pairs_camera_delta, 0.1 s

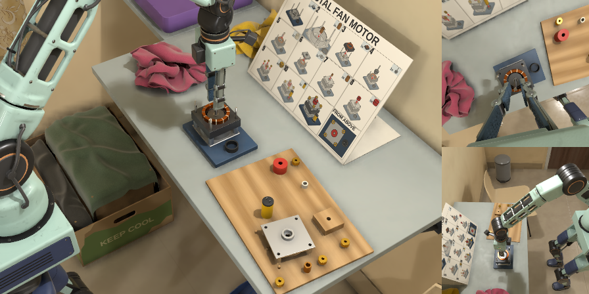R -13 -120 1437, 0 69 73, 41 66 -63, 24. Base. Camera 1092, 0 -69 -73

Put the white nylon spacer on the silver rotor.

position x=+0 y=-2 z=-3 rotation rx=+0.0 ry=+0.0 rz=-0.1 | base forward=+0 left=+0 turn_left=+0.0
